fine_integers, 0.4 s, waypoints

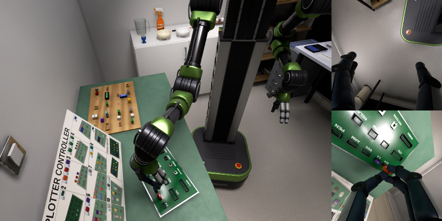R 675 -372 941, 11 27 -96, 11 95 28, 0, tips 0 -5 144, 12 9 147, -12 0 143. L 164 221 833, 37 0 -93, -93 0 -37, 126, tips 0 75 145, 12 -74 147, -12 -74 147. Base. Camera 970 -267 1594, -71 -12 -69, -13 99 -4
67452,-37168,94078,1835,30153,4199,0,0,-491,14365,1151,857,14703,-1151,32,14310,16424,22078,83327,-20153,20181,-3821,12610,0,7518,14543,1151,-7407,14654,-1151,-7407,14654,0,0,0

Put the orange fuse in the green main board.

72278,-34177,90140,1265,30186,4256,49,0,1319,13360,1151,-1630,13403,-1151,-953,13789,16411,22088,83324,-20146,20177,-3825,12610,0,7519,14542,1151,-7410,14652,-1151,-7410,14652,-2,0,0
